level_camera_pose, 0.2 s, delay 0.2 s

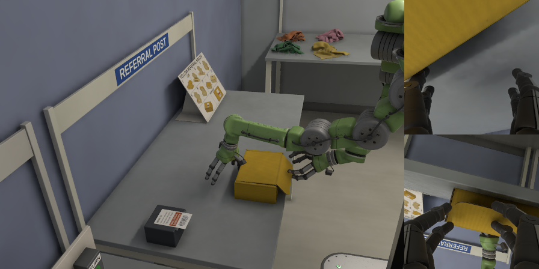R 328 909 1311, -85 42 33, -24 25 -94, 64, tips 18 -39 146, 18 40 147, -18 41 146, -18 -40 146. L 37 909 1291, -18 97 19, -76 -1 -65, 126, tips 18 74 147, 18 -76 146, -18 -74 147, -18 74 147. Base. Camera 1763, -3 49 87, 100 6 0
R582727578415542533476525406064t500500500i500500500m500500500r500500500 L509727573482597519424499435126t500500500i500500500m500500500r500500500 B500500500

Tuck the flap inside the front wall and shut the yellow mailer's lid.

R582728578416542534476526407064m500502500r500499500 L510728573482596519424499435126r500499500
